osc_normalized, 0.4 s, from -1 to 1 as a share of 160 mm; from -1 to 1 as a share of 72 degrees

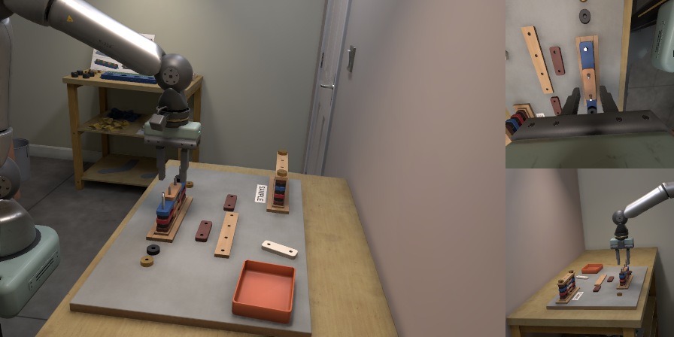R 83 -388 127, 0 0 -100, 2 100 0, 37. Base. Camera -752 -579 501, 93 2 -38, 5 -99 8

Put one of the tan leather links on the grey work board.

[0.003, 0.001, -0.100, 0.000, 0.000, 0.000, 0.33, 0.000, 0.000, 0.000]
